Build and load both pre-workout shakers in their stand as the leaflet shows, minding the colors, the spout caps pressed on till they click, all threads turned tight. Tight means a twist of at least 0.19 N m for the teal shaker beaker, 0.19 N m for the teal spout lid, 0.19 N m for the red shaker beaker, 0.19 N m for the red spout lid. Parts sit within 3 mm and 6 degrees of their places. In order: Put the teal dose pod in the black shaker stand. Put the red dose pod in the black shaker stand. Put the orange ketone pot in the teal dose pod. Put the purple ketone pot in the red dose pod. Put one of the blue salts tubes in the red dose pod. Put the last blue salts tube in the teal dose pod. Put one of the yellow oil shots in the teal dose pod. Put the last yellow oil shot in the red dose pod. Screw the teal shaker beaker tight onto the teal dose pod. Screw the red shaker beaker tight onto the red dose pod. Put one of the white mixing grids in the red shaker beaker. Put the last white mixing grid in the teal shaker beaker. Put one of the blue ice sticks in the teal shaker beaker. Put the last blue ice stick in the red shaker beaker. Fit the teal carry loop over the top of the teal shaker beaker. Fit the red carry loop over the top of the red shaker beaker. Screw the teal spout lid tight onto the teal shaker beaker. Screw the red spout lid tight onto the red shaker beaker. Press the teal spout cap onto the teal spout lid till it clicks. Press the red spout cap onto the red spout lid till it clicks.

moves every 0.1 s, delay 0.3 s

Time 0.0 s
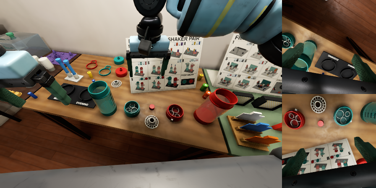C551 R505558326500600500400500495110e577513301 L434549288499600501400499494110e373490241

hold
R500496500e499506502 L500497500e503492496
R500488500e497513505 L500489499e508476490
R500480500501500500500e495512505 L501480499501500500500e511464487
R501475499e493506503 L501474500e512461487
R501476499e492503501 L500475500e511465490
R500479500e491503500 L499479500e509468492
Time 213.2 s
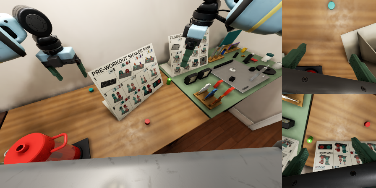C551 R548554346501600500447501415098e603519296 L417571339501600500598499522099e376527276

L494530520500465500500e508510509
L494529518500464500489e508508508
L494528516500463500500
L494527516500463501496
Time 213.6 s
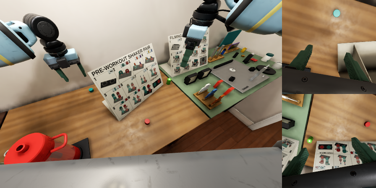C551 R548554346501600501447501415098e603519296 L415578346501600500585499553067e379530279

L495527516501464501500
L495527516501464500500
L494529515500463500500e512511510
L494529516500464500500
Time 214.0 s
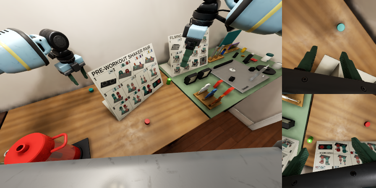C551 R548554346501600501447501415098e603519296 L412591354501600500543500590052e383535283

L495531516501465500500
L495531516501469500500
L496527512500477501500
L497519507500485501500
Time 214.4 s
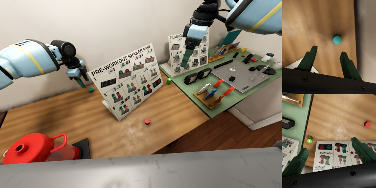C551 R548554346501600500447501415098e603519296 L409603361501600500489500599052e388540288

L499510503500493500500
hold
hold
hold
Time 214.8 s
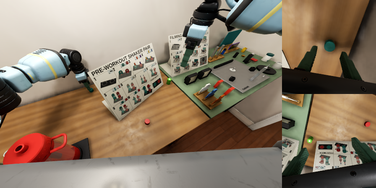C551 R548554346501600500447501415098e603519296 L408614366500600500454500589052e395547291

hold
hold
L499499499
hold
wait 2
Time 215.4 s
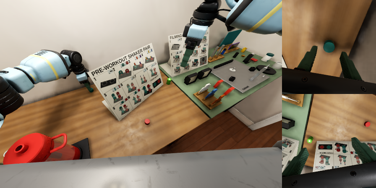C551 R548554346501600500447501415098e603519296 L408615366500600500453500588052e395547292

L500507500
L500513500501500500500
L500517500
L499516500500500500488
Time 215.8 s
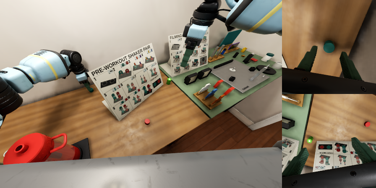C551 R548554346501600500447501415098e603519296 L407615366500600500453500588052e395547291

L500514500
L500510500
L500505500
hold
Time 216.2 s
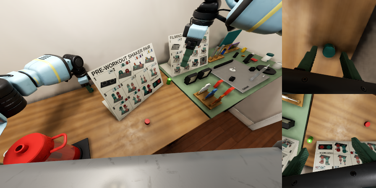C551 R548554346501600500447501415098e603519296 L407621366500600501453500588052e396551292

hold
L500500500500500500478
hold
hold
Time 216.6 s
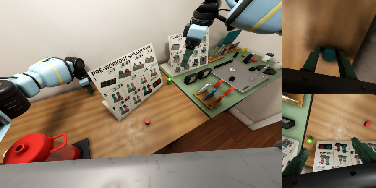C551 R548554346501600500447501415098e603519296 L407624366500600501453500588040e397552292

hold
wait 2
L500490499e497490499
L499478496
L496466489
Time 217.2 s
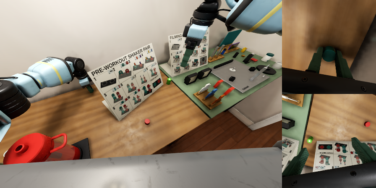C551 R548554346501600500447501415098e603519296 L407624366500600501453500588028e397552292

L493462480
L490458474
L489458470
L488458468e470478473
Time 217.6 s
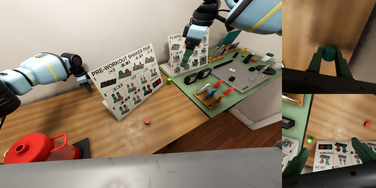C551 R548555346501600500447501415098e603519296 L406616364500600501453499588028e392547289

L488460467
L488464469
L489469471
L492480477
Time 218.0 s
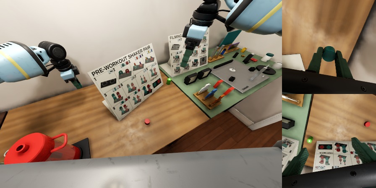C551 R548554346501600500447501415098e603519296 L403600353500600501453499588028e377537278

L494491484
L497497492
L499499498
hold
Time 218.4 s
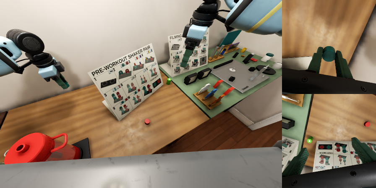C551 R548554346501600500447501415098e603519296 L398585339501600501453499588028e369533268

hold
B499500501
B493503509
B481508523
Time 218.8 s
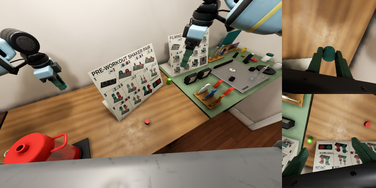C551 R548555346501600500447501415098e603519296 L397584337501600501453500588028e367533266

B468514539
B457518553
B449521563
B444522567
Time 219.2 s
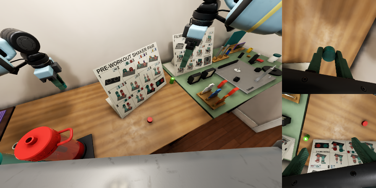C551 R548555346500600500447500415098e604519295 L397584337500600500453500588028e368533268

B444521567
B448520564
B455518555
B464514544
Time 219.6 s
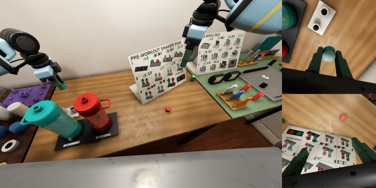C551 R548555346501600500447501415098e607519296 L397584337501600501453500588028e371533273

B477509528
B491504512
L503501504499500501500
hold
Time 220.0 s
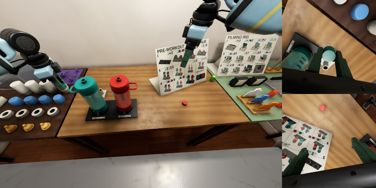C551 R549554346501600501447501415098e605519297 L397584337501600501453499588028e369533270

hold
hold
hold
hold
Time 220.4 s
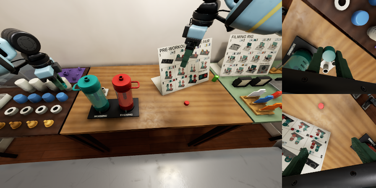C551 R548555346501600500447501415098e603519295 L397584337500600500453500588028e367533266

hold
L500500500
hold
L500499500
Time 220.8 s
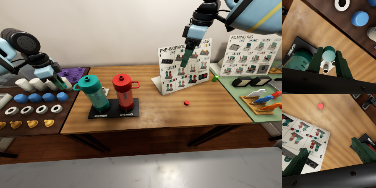C551 R548554346501600501447501415098e603519296 L397584337500600501453500588028e368533267

L501490500500501500500
L504479500500503500500
L513468498500507500500
L523462496500510500500
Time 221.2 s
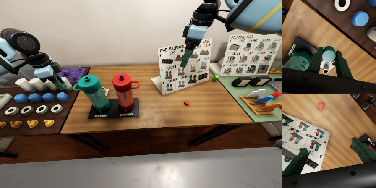C551 R548554346501600501447501415098e603519296 L397584337500600500453500588028e368533267

L535463495500512500500
L544469494500513500500e514483514
L549477493499514500500e516484515
L551482493499514500500e519487518
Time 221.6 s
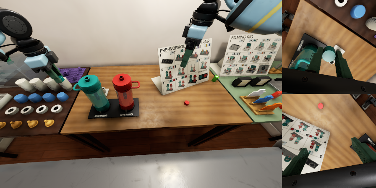C551 R548554346501600500447501415098e603519296 L402571336500600501462499592028e369529268

L548487493500512499500e519491518
L544492494500510499500e518494517
L533499495500507499500e514497513
L521506497500504500500e509500508
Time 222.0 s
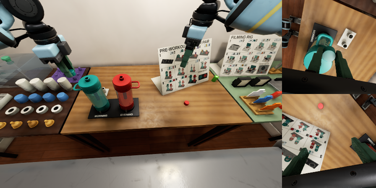C551 R548555346501600500447501415098e603519296 L426560333500600500484500599028e377522275

L509506499
hold
L500500500
hold
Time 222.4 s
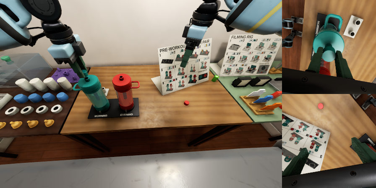C551 R548555346501600500447501415098e603519296 L438560331500600500493500600028e383520280

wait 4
L501500500
hold
hold
hold
L499505500
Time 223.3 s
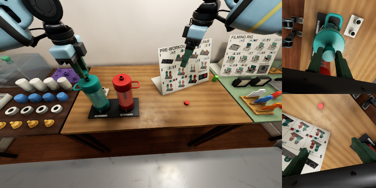C551 R548555346501600500447501415098e603519296 L439560331500600500493500600028e383521281

L498508500500500499500
L498506500
hold
hold
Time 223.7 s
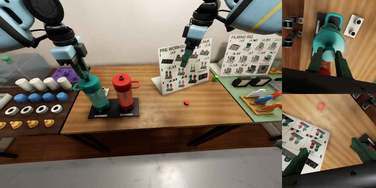C551 R548555346501600501447501415098e603519296 L439561331501600500493500600028e383521281

hold
L500500500
L500501499
L500503499
L500505500
L500509500
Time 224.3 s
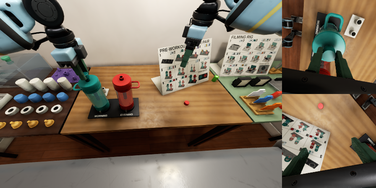C551 R548555346501600500447501415098e603519296 L438562331501600501493500600028e382522280

L500511500
L500508500
hold
hold
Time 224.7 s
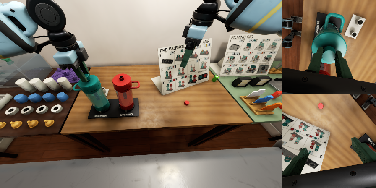C551 R548555346501600500447501415098e603519296 L438565331501600500493500600028e382523280

L500504500
L500507500
L500510500
L500512500
hold
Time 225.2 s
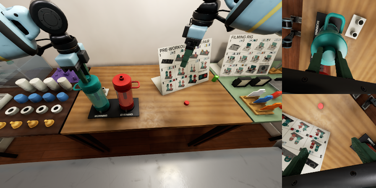C551 R548554346501600501447501415098e603519296 L438567331501600501493499600028e381524281

hold
L500506500
L500502500
L500499500
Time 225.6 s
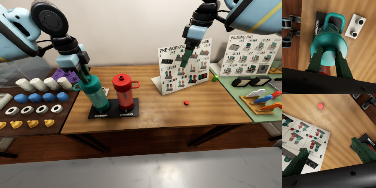C551 R548555346501600501447501415098e603519296 L438567332501600501493499600028e381525281

L500496500
L500495499
L500496499
hold
